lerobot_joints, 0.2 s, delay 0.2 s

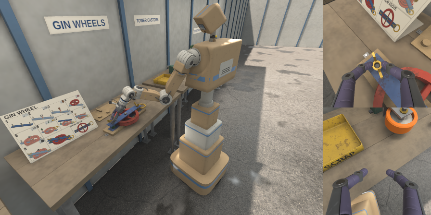R joints 20 28 -23 117 48 -104 89, 458 -369 138, 51 -18 -84, -34 -94 0, 43, tips 0 -31 146, 0 29 146. L joints 16 16 50 92 35 -74 66, 292 734 75, 26 56 -79, 91 -41 1, 18, tips 0 17 146, 0 -17 146. Torso joints 588. Base. Camera -590 1064 678, 64 -58 -51, -69 -72 -4
{"right_j1.pos": 20.1, "right_j2.pos": 27.8, "right_j3.pos": -23.4, "right_j4.pos": 117.1, "right_j5.pos": 48.1, "right_j6.pos": -104.3, "right_j7.pos": 88.7, "right_grip.pos": 34, "right_thumb_x.pos": 0.0, "right_thumb_y.pos": -30.6, "right_thumb_z.pos": 145.9, "right_index_x.pos": 0.0, "right_index_y.pos": 29.4, "right_index_z.pos": 146.4, "left_j1.pos": 15.8, "left_j2.pos": 16.2, "left_j3.pos": 50.2, "left_j4.pos": 91.9, "left_j5.pos": 35.4, "left_j6.pos": -73.6, "left_j7.pos": 65.9, "left_grip.pos": 14, "left_thumb_x.pos": 0.0, "left_thumb_y.pos": 17.5, "left_thumb_z.pos": 145.7, "left_index_x.pos": 0.0, "left_index_y.pos": -16.6, "left_index_z.pos": 146.0, "t1.pos": 588.3, "forward.pos": 0.0, "left.pos": 0.0, "turn_left.pos": 0.0}

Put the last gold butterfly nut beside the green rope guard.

{"right_j1.pos": 20.2, "right_j2.pos": 27.7, "right_j3.pos": -23.4, "right_j4.pos": 117.1, "right_j5.pos": 48.1, "right_j6.pos": -104.3, "right_j7.pos": 88.7, "right_grip.pos": 35, "right_thumb_x.pos": 0.0, "right_thumb_y.pos": -30.1, "right_thumb_z.pos": 145.5, "right_index_x.pos": 0.0, "right_index_y.pos": 28.9, "right_index_z.pos": 146.5, "left_j1.pos": 23.0, "left_j2.pos": 12.6, "left_j3.pos": 67.6, "left_j4.pos": 93.1, "left_j5.pos": 16.1, "left_j6.pos": -76.8, "left_j7.pos": 53.3, "left_grip.pos": 2, "left_thumb_x.pos": 0.0, "left_thumb_y.pos": 11.0, "left_thumb_z.pos": 143.4, "left_index_x.pos": 0.0, "left_index_y.pos": -7.5, "left_index_z.pos": 143.0, "t1.pos": 588.2, "forward.pos": 0.0, "left.pos": 0.0, "turn_left.pos": 0.0}
